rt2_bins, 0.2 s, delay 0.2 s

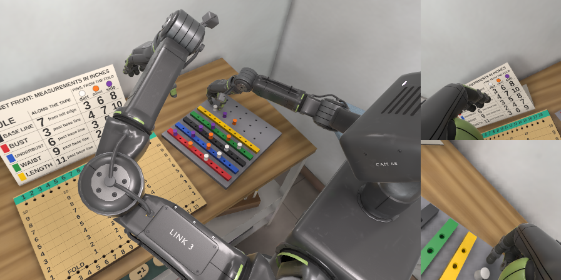R 612 -327 44, 0 0 -100, 100 -1 0, 14, tips 15 26 124, 16 67 125, 6 43 74, -10 40 66, -21 39 59. L 556 3 430, 0 0 -100, -100 0 0, 96, tips 15 12 123, 21 -106 124, 4 -106 125, -13 -107 122, -28 -104 102. Base. Camera 98 374 988, 35 -48 -81, -74 -67 7

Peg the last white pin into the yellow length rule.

0 128 129 127 128 128 126 218 128 128 128 128 128 128 128 128 128 128 128 128 128 128 128 128 128 128 128 128 128 0 128 128 128 128 128 128 128 128 128 128 128 128 128 128 128 128 128 128
